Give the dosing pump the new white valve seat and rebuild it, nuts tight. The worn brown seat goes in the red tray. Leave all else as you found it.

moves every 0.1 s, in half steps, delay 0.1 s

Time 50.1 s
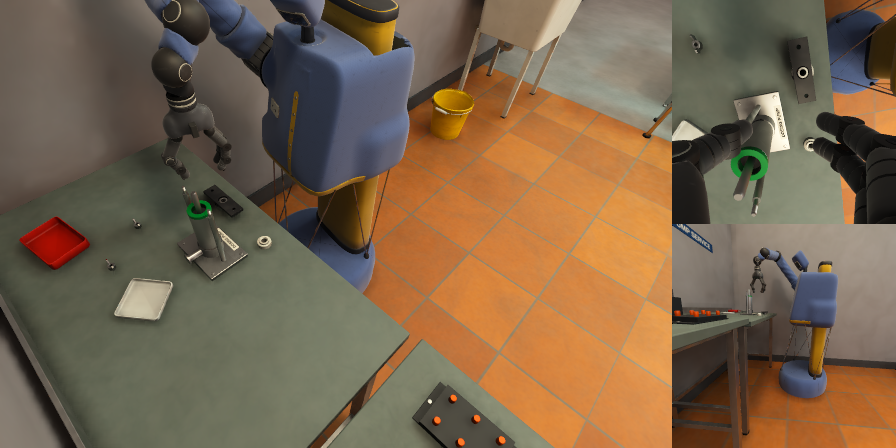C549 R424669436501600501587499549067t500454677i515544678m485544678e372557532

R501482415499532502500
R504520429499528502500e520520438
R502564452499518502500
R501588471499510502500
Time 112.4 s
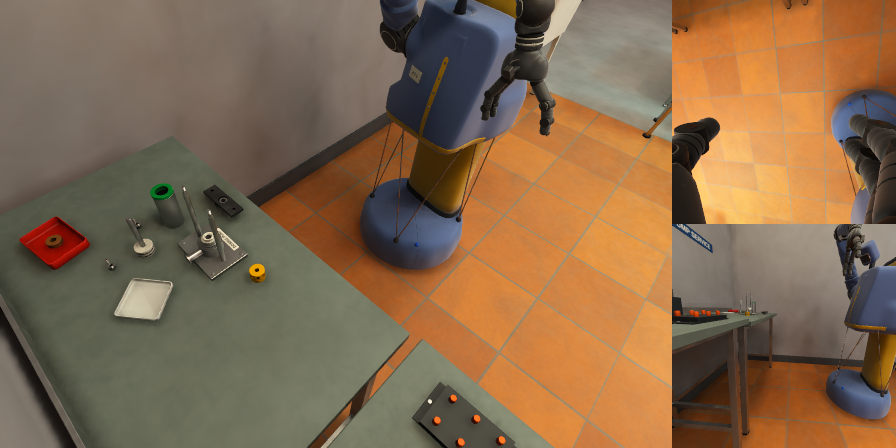C549 R627649470516597480441526577140t500418677i515580678m485580678e546543578

hold
hold
hold
hold
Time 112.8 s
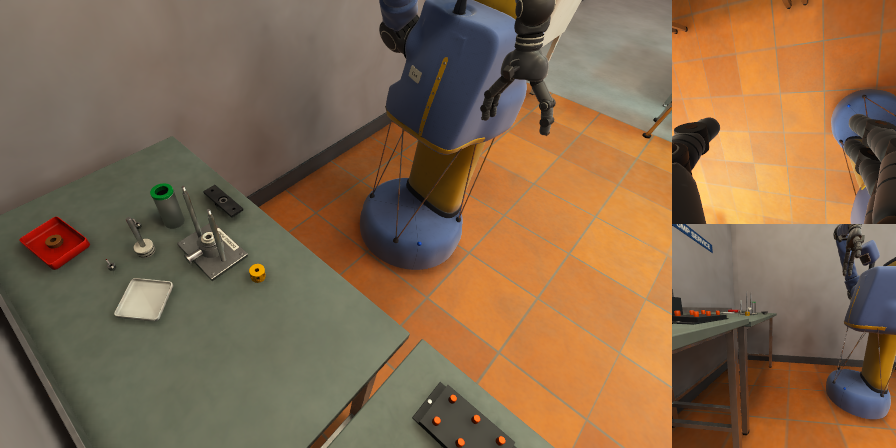C549 R628649470516597479441526577140t500418677i515580678m485580678e546543578

hold
B496499500
B488497500
B477494500
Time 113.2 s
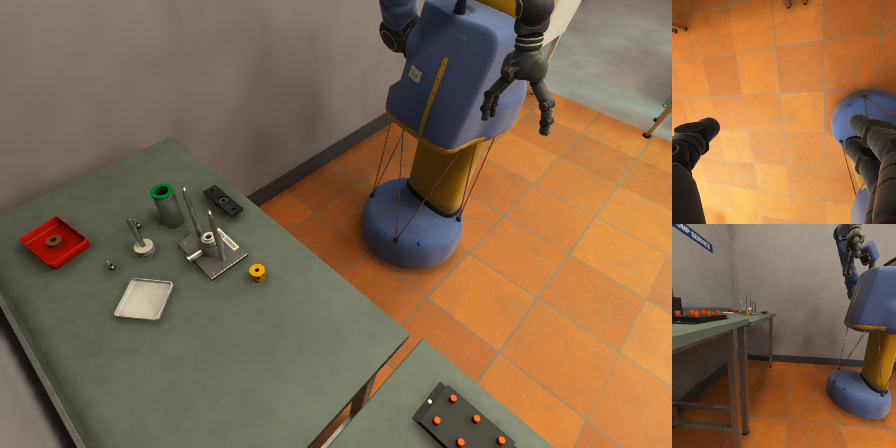C549 R628649471516597480442526577140t500418677i515580678m485580678e547543580

B467490499
B457487499
B449485499
B442484499
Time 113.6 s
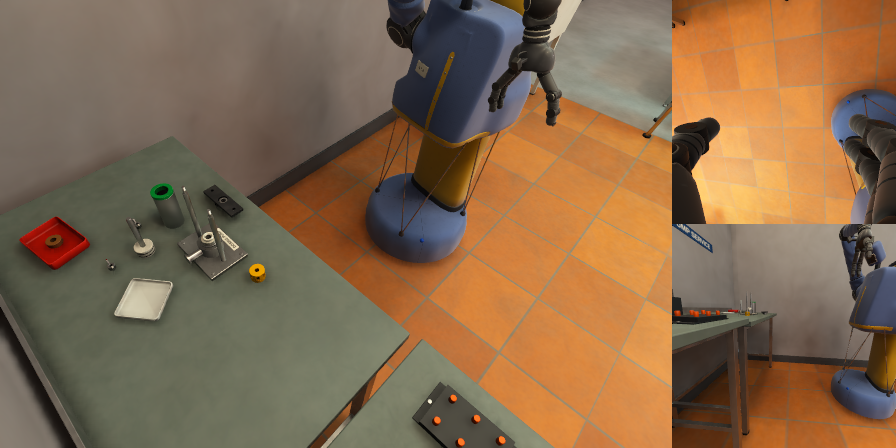C549 R637649483516597480442526577140t500418677i515580678m485580678e554543590

B436482499
B434481499
B434481499
B433481499
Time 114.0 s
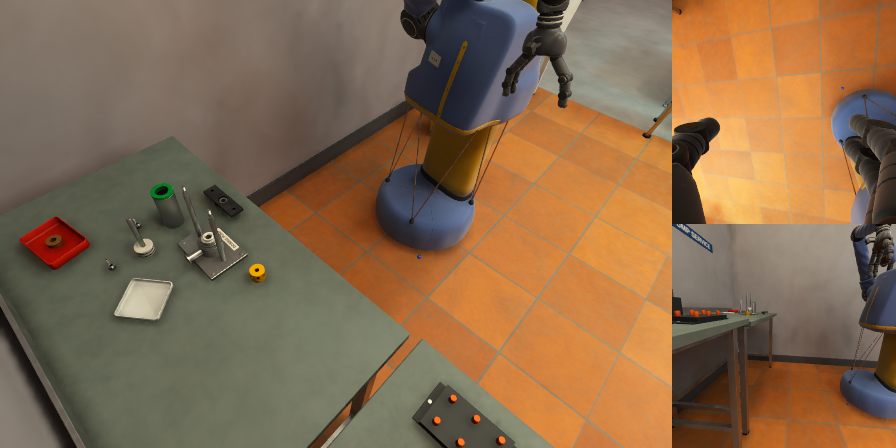C549 R655648508515597479442526577140t500418677i515580678m485580678e574543616

B436482499
B441483499
B448485499
B456487499
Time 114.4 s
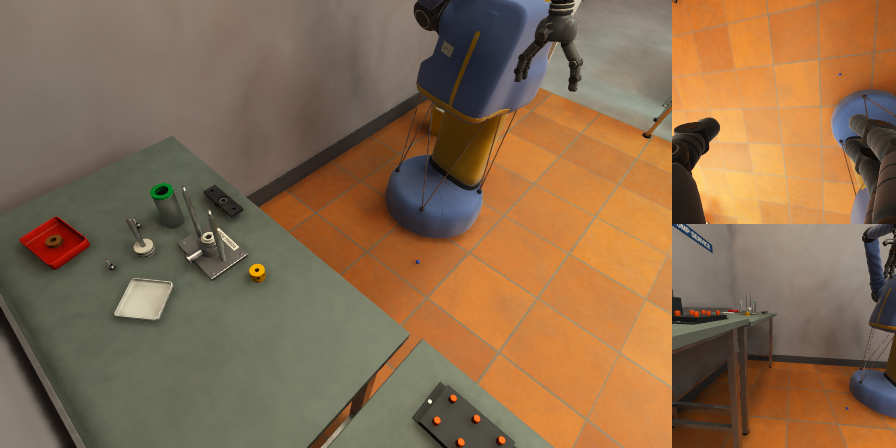C549 R671648528515597479442526577140t500418677i515580678m485580678e589543637

B466490499
B476493499
B487497500
hold
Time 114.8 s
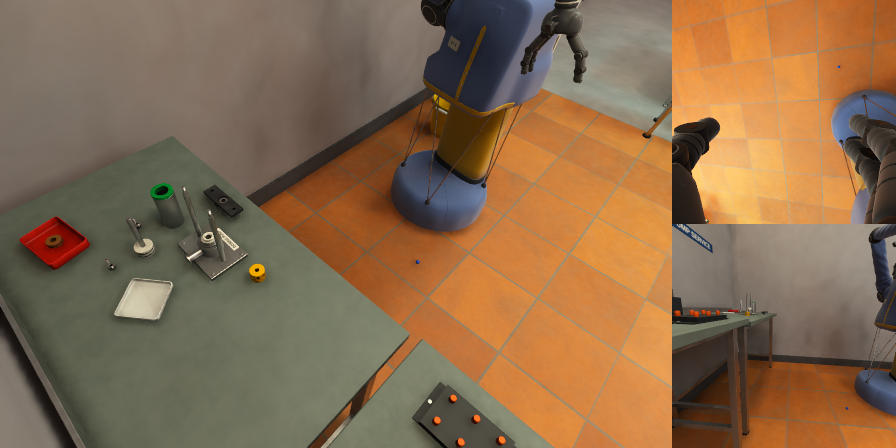C549 R677648537515597479442526577140t500418677i515580678m485580678e596543646

hold
hold
hold
hold
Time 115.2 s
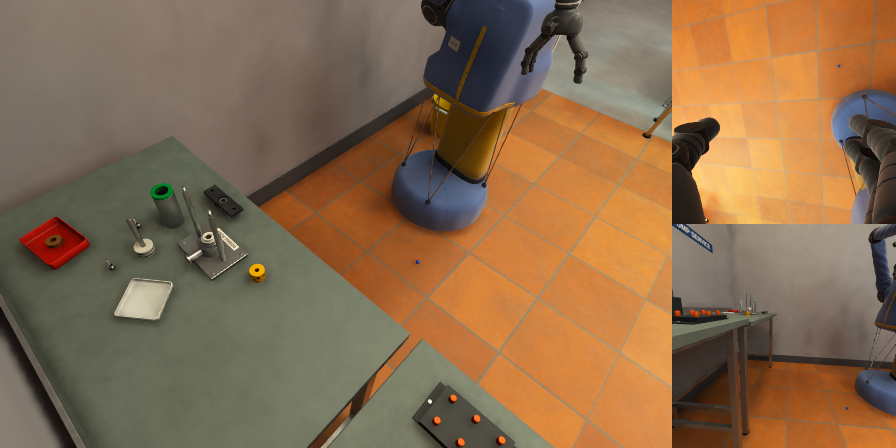C549 R677649537516597479442526577140t500418677i515580678m485580678e596543646

R503498502
hold
hold
hold
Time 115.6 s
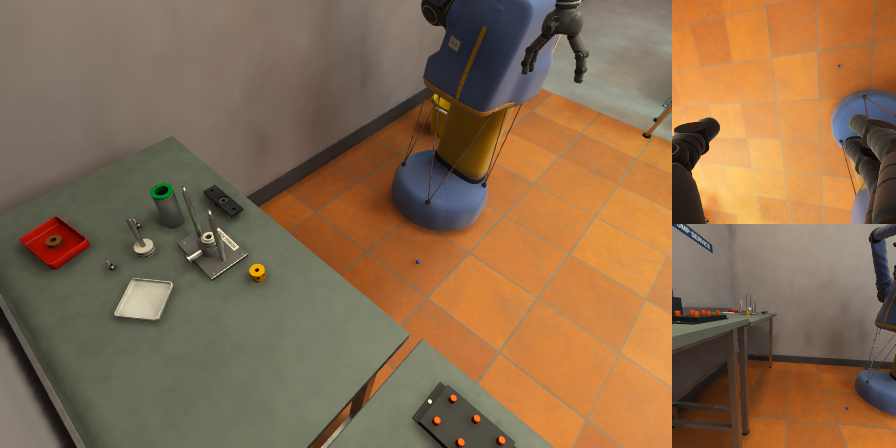C549 R677649537515597479442526577140t500418677i515580678m485580678e596543646

hold
B500500501
B500500509
B500500522
B500500538
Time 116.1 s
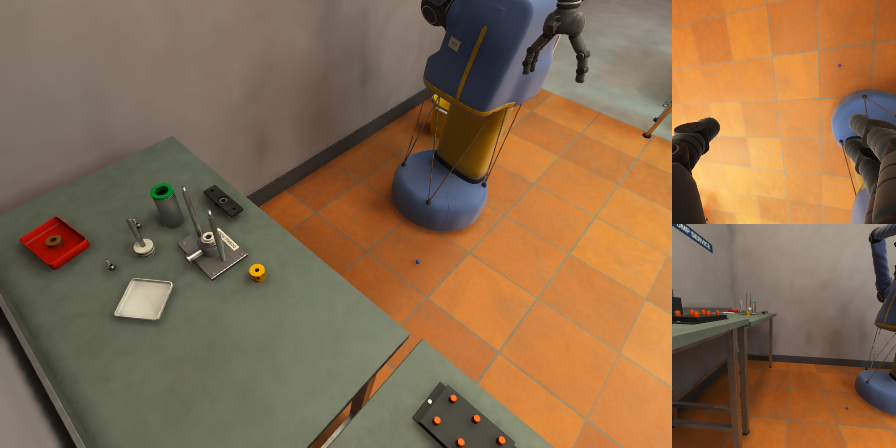C549 R681649537516597480440526576140t500418677i515580678m485580678e597543644

B500500551
B500500562
B500500570
B500500574
